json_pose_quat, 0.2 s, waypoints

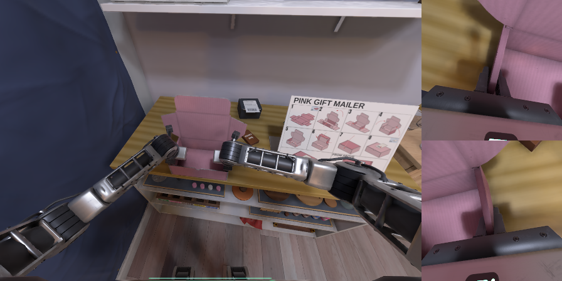R 466 -72 824, 45 -6 -89, -12 -99 1, 9. L 493 153 826, 47 5 -88, -8 -99 -10, 16. Base. Head 0 48. Camera 119 0 1345, 67 0 -74, 0 -100 0
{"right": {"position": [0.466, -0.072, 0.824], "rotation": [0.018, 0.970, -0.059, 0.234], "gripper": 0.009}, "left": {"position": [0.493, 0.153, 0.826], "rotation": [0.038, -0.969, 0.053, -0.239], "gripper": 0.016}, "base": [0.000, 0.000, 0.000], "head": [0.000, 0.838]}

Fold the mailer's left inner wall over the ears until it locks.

{"right": {"gripper": 0.007}, "left": {"gripper": 0.013}, "head": [0.001, 0.838]}
